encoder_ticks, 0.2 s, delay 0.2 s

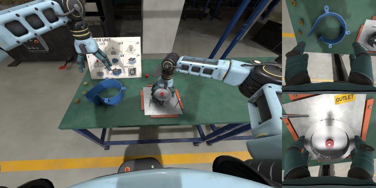R joints 94 43 -102 95 -88 81 -24, 500 -183 76, 0 0 -100, -24 -97 0, 112, tips 19 -63 131, 19 67 130, -19 67 129, -19 -63 131. L joints 115 31 -102 73 -70 97 -48, 544 173 266, 0 0 -100, 0 -100 0, 112, tips 19 66 131, 19 -66 131, -19 -66 131, -19 66 131. Torso joints 700. Base. Head -6 51. Camera 130 -8 544, 62 -6 -78, -10 -99 0
3114,2532,890,3130,1045,2966,1773,112,19,-63,131,19,67,130,-19,67,129,-19,-63,131,3359,2399,888,2883,1254,3157,1497,112,19,66,131,19,-66,131,-19,-66,131,-19,66,131,700,0,0,2048,1982,2630

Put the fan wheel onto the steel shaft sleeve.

3099,2526,885,3117,1036,2952,1768,100,18,-54,133,19,55,133,-18,55,133,-18,-55,133,3357,2394,887,2874,1253,3157,1493,112,19,66,131,19,-66,131,-19,-66,131,-19,66,131,700,0,0,2048,1982,2630
